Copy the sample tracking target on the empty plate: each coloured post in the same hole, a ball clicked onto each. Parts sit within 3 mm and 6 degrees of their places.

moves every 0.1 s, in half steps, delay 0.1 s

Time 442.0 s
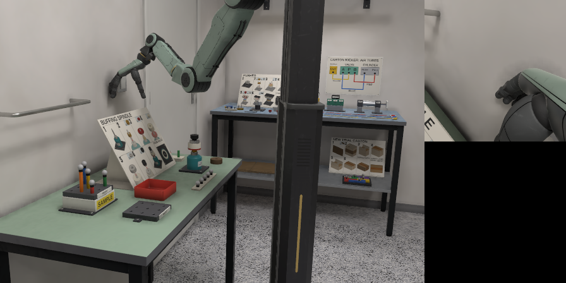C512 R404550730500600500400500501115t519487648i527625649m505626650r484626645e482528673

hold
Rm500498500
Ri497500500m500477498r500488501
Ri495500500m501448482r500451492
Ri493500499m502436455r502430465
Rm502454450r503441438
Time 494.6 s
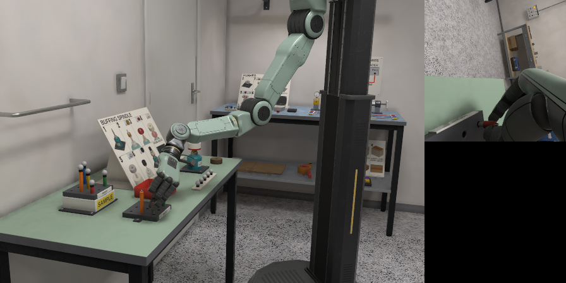C512 R454621571449583476533493406000t520542649i522568651m508553579r487551569e541557657

R498506499
R500502500
hold
hold
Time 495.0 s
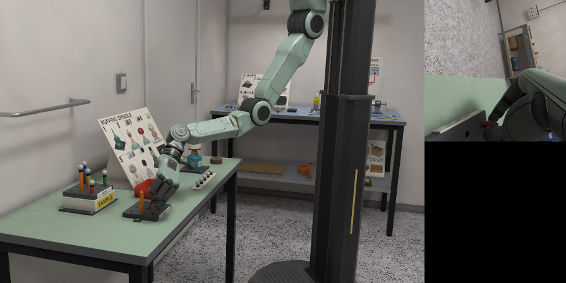C512 R454621571449583476532493406000t520542649i522568651m508553579r487551569e541557657

hold
R500506500
R500510500t501505499i501495499
R500508500t500502500i500498500
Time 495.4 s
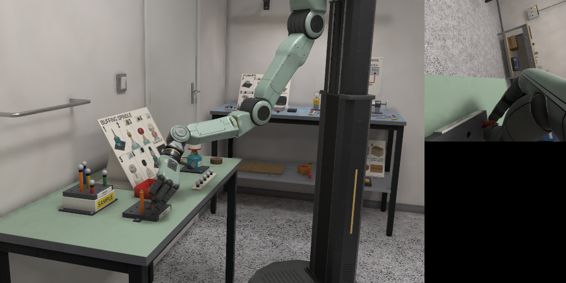C512 R454623571449583476532492406000t520542649i522568651m508553579r487551569e540556657

Rt500499500i500500499
Ri500500499
Rt500499500i500501500
hold
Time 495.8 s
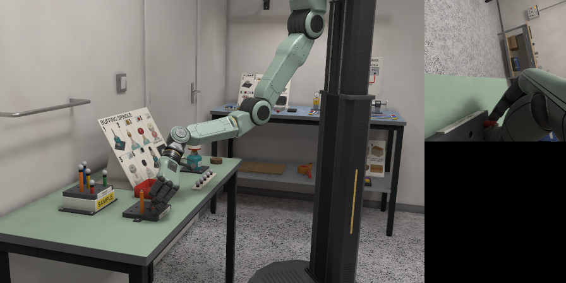C512 R454623571449582476532493406002t520540649i521569650m508553578r487551569e540556657

Rt500497500i499503500
Rt500495500i499506500m500500502r500499503
Rt500496500m500498505r500498506
Rt500499500i500504500m500497505r500498507
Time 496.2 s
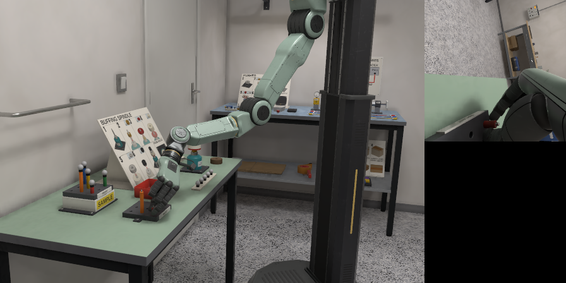C512 R454623571449583476532493406009t519536649i521575651m508552581r487550572e540556657

Rt500501500m500498505r500499506
Rm500500503r500499504
Rm500500503
hold
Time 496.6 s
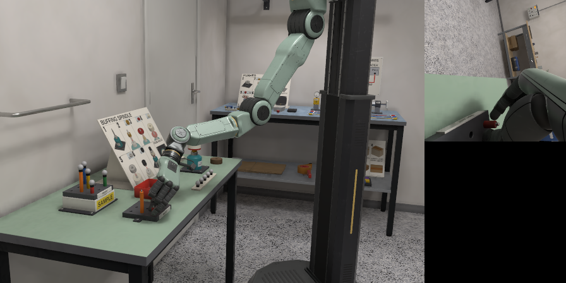C512 R454623571449583476532493406008t519537649i521576651m508551587r487548579e540556657

Rm500501502r500500501
Rm500501502
hold
R500496500t500499500m500501502
R499478502t500498500i499502500
R500460507
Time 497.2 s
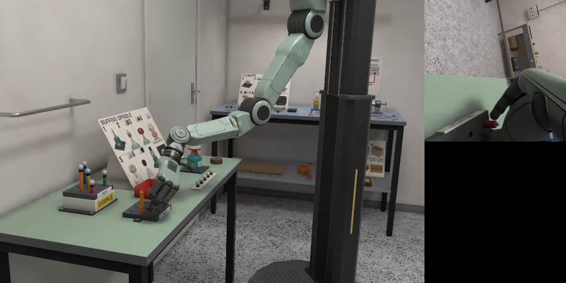C512 R454621571449583476533493406009t519536649i521576651m508552589r487548580e541557657

R501456532500504500500
R501462563500508500500
R500468587500510500500
R501472597502510501500
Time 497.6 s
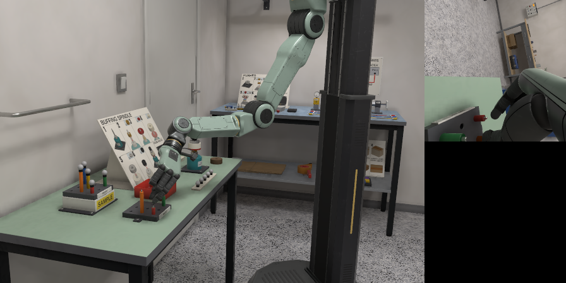C512 R454612583448582478528493404011t519535649i520578651m508552590r487548580e547563665

R500476601502510501500
R499478603503512499500
R499478603503512499500
R499478603501510498500
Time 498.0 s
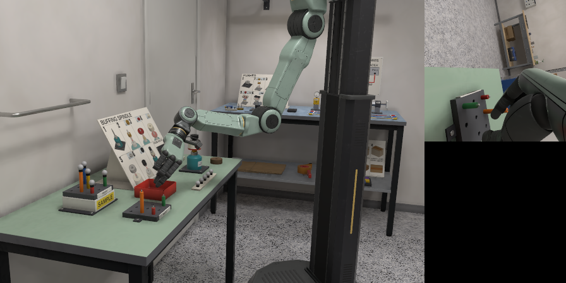C512 R455607606446582483520494402011t519535649i520578651m508552590r487548580e555568675

R499480603501510498500
R497480602503510499500
R497482602503510499500
R498484604503510499500
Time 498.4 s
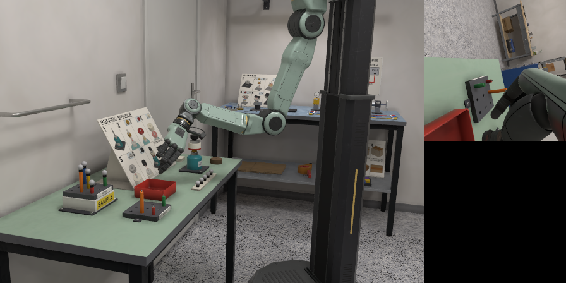C512 R455602625445582487514494401011t519535649i520578651m508552590r487548580e560571682

R498486604503510499500
R498484604503508499500
R498486604503508499500
R498486604503510499500
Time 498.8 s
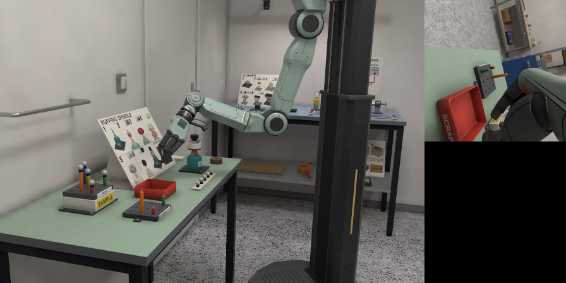C512 R455599648444582491508495400011t519535649i520578651m508552590r487548580e563572688

R496488603503510499500
R495490605503510499500
R495488605501510498500
R495490605501510498500
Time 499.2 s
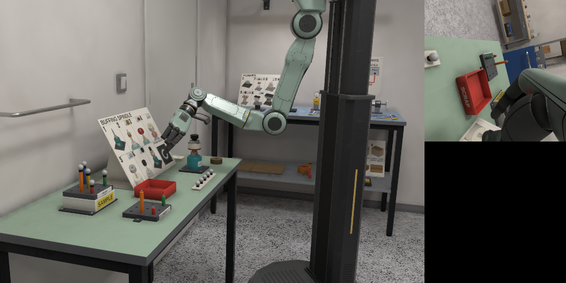C512 R454596674444583496500495400011t519535649i520578651m508552590r487548580e563572693

R494492607503510499500
R497494606503510499500
R497494606502510501500
R494494607502510501500
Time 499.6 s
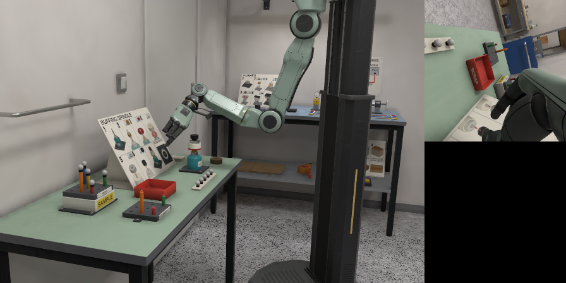C512 R454594695444583500494496400011t519535649i520578651m508552590r487548580e561570700

R494496604501508498500
R494500604501508498500
R492500605503510499500
R491500604503510499500
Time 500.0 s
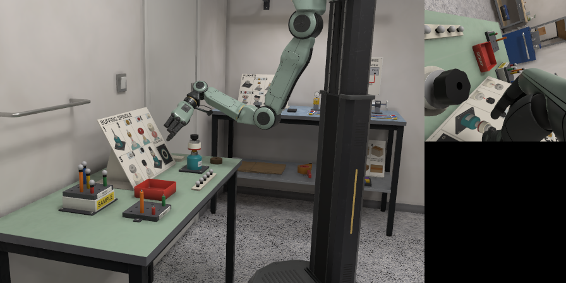C512 R453594721444583504486496401011t519535649i520578651m508552590r487548580e557568708

R491502604503508499500
R487506602502510501500
R481510600502510501500
R475512599503512499500
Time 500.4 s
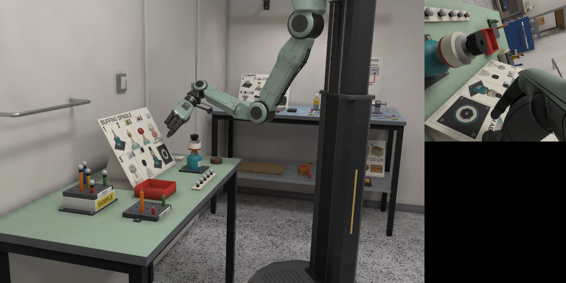C512 R450595741444582508481496402011t519535649i520578651m508552590r487548580e551562719

R462516593503514499500
R450522582503518499500
R432530563504522501500
R421536546506522499500
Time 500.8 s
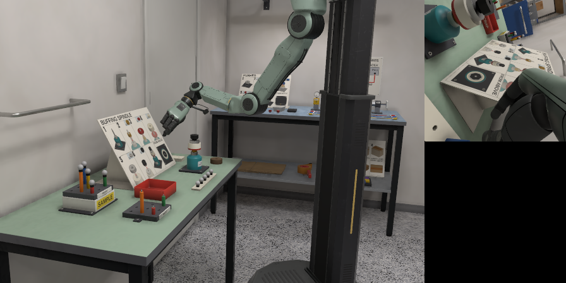C512 R439600763446582516468497405011t519535649i520578651m508552590r487548580e542553729

R425536527506520499500
R439530512504518501500
R467516502
R489504498
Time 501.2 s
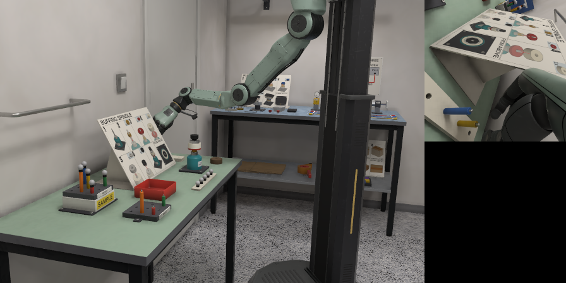C512 R427607768449583524457500410011t519535649i520578651m508552590r487548580e533546732

hold
hold
hold
hold
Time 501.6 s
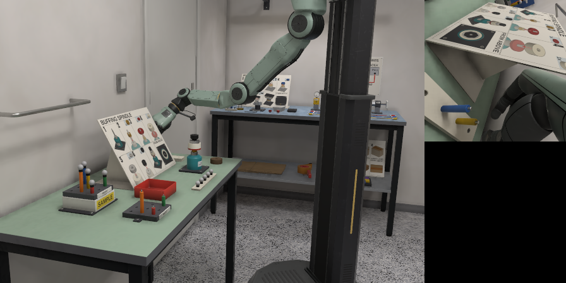C512 R426607768449582524457500410011t519535649i520578651m508552590r487548580e533546732

R499520497
R501538496
R501544496
R498538499
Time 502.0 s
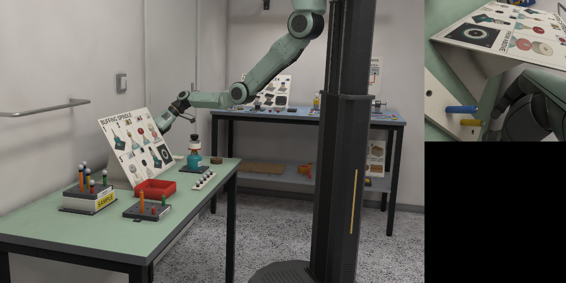C512 R426613767449582524457500410011t519535649i520578651m508552590r487548580e532545732

R500530500
R502522501
R502512501
hold
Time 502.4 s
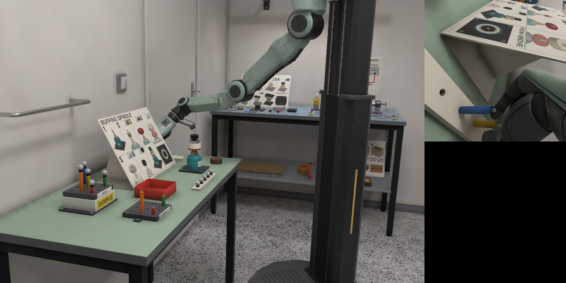C512 R426618767449582524457500410011t519535649i520578651m508552590r487548580e531543733

hold
R501500498t500503500i500496500
Rt500506500i501493500
Rt500506500i501492500
Rt500506500i501492500
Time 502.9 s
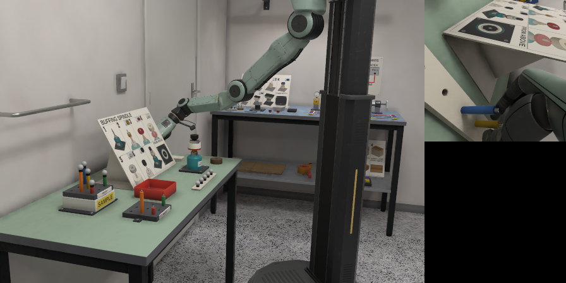C512 R426619767449582525457500410005t519539649i521573651m508552590r487548580e531543733

Rt500505500i501493500
Rt500501499
Rt501504498i501494497m500500499r500500499
Rt501507497i501492496m500499496r500500496
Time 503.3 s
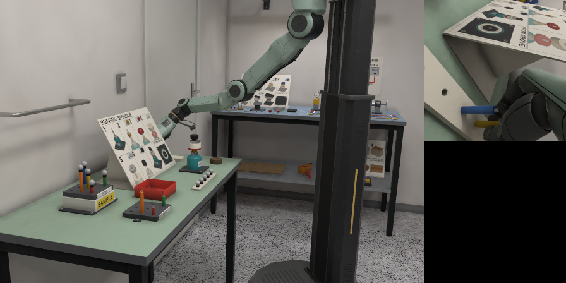C512 R426618767449582525457500410001t519540649i522568652m508552590r487548580e531543733

Rt501508498i501494497
Rt500509498i501493498m500500496r500500496
Rm500500496r500500497
Ri501492498m500500496r500500497
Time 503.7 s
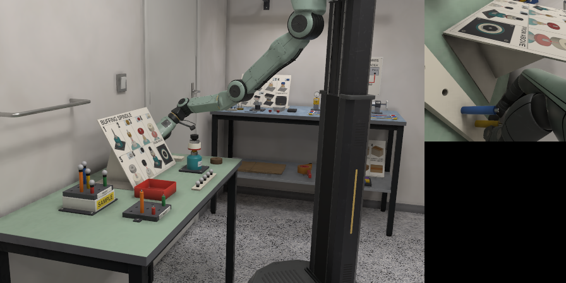C512 R426619767449582525457500410000t519542648i522568651m508552585r487548575e531543733

Rt501507499m500500496r500501497
hold
Rm500501497r500501497
hold
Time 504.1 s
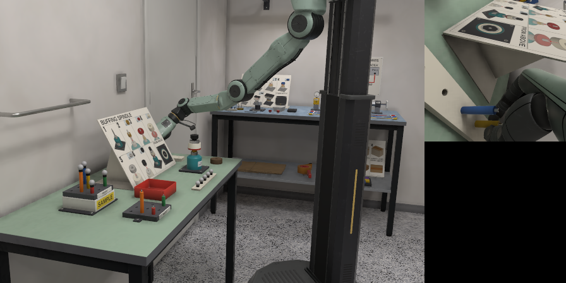C512 R426619767449582525457500410000t519542649i522568651m508552581r487549572e531543733

hold
Rt502507498m500501499r500501499
R502500501
hold
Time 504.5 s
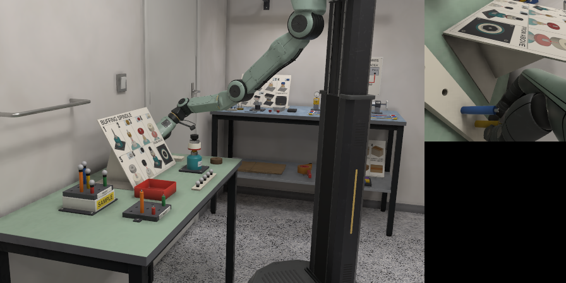C512 R426619767449582525457500410000t519542649i522568651m508554578r487550569e531543733

hold
R500490500
R500480500
R501464498
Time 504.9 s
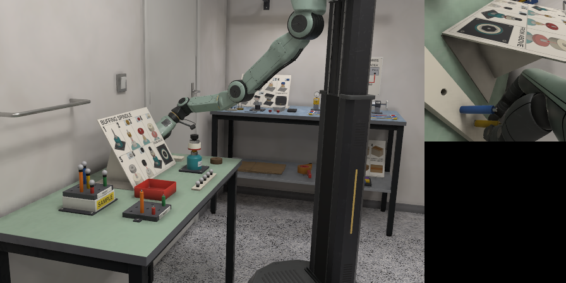C512 R427617767449582525457500410000t520542649i522568651m508554578r487550569e532544733

R504446501500498500500
R520428506500490500500
R536416507497480501500
R552416494496472499500
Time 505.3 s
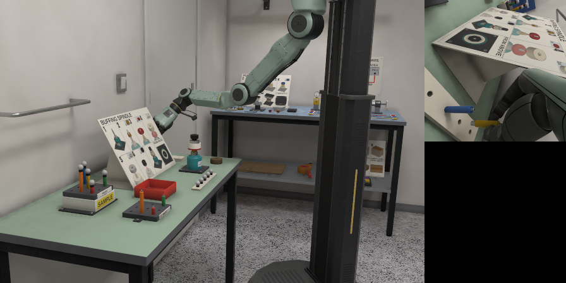C512 R431601768446582520464500407000t520542649i522568651m508554578r487550569e536547733

R562428476496470499500
R556448448497476501500
R548464424498484499500
R538480407498488499500
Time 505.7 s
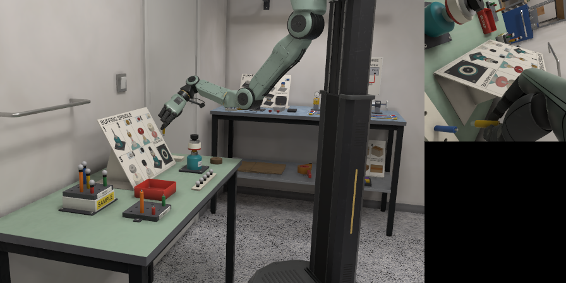C512 R443589757444582510480498402000t520542649i522568651m508554578r487550569e542554728

R528488401498492499500
R523496397498494499500
R519500395498494499500
R516504396498492499500
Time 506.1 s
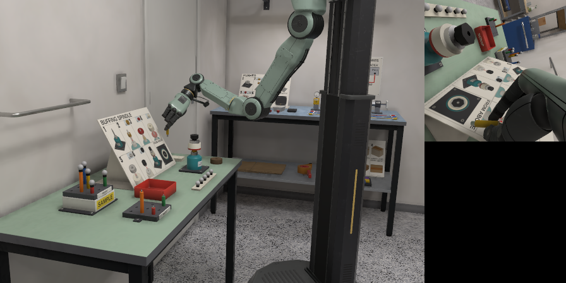C512 R448587734444582507485498401000t520542649i522568651m508554578r487550569e549563716

R513504398498492499500
R508506397498492499500
R508508397497490501500
R506510396499490502500
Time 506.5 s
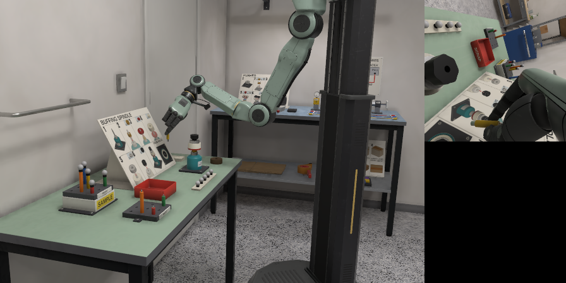C512 R450588711444583504491498400000t520542649i522568651m508554578r487550569e554567706

R505510398499490502500
R505512398497490501500
R503512398497490501500
R501512400499488502500
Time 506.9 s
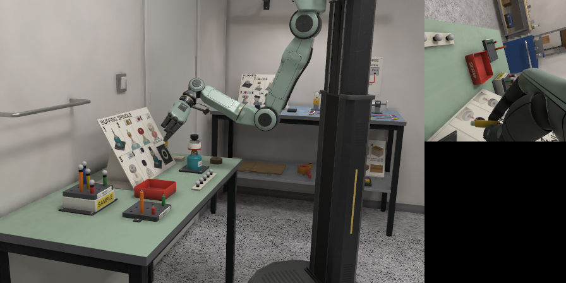C512 R451591686443582499499498400000t520542649i522568651m508554578r487550569e558570698

R503514398497488501500
R501514397497490501500
R500516399500490500500
R500516399498490499500
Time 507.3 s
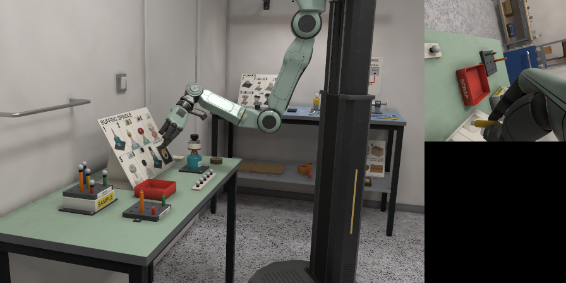C512 R451595663444583494507498400000t520542649i522568651m508554578r487550569e559570692

R498514398497492501500
R497516400497492501500
R497516400497490501500
R497516400499490502500
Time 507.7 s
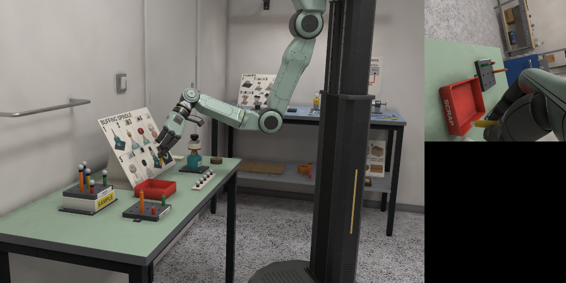C512 R450598643444583491512497401000t520542649i522568651m508554578r487550569e557570686

R497516400499490502500
R497518400497490501500
R497518400497490501500
R494518400497490501500
